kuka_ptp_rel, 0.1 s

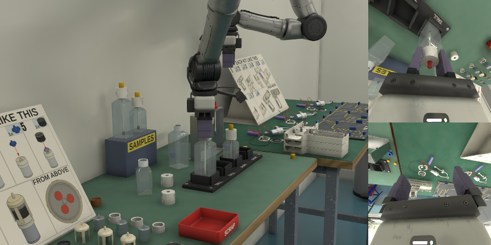R joints -29 10 -15 134 2 -104 18, 196 -193 282, 0 0 -100, 0 -100 0, 94. L joints 29 67 -98 103 36 -40 -109, 222 402 153, 0 0 -100, -11 99 0, 33. Torso joints 669. Base. Camera 65 1759 479, 15 -96 -21, -99 -15 -2

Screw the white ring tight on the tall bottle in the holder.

L: PTP_REL {A1 0.04, A2 -0.02, A3 -0.04, A4 -0.01, A5 0.11, A6 -0.01, A7 -0.13}
L: GRIP(43.9)
